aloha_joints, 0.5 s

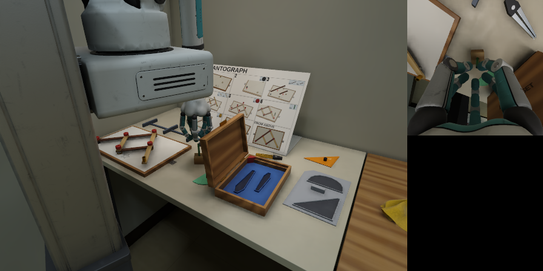R joints -41 47 129 3 4 130, 324 233 892, 0 0 -100, -3 -100 0, 27, tips 0 -22 147, 20 -7 146, 13 18 146, -13 18 146, -21 -6 146. Torso joints 863. Base. Camera -77 -447 1266, 48 76 -43, 84 -54 -2
[-0.720, 0.812, 2.259, 0.054, 0.070, 2.269, 0.17, 0.000, -0.022, 0.147, 0.020, -0.007, 0.146, 0.013, 0.018, 0.146, -0.013, 0.018, 0.146, -0.021, -0.006, 0.146, 0.863, 0.000, 0.000, 0.000]

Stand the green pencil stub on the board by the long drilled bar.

[-0.702, 0.854, 2.240, 0.040, 0.049, 2.255, 0.17, 0.000, -0.022, 0.147, 0.020, -0.007, 0.147, 0.013, 0.017, 0.147, -0.012, 0.018, 0.146, -0.021, -0.006, 0.146, 0.863, 0.000, 0.000, 0.000]
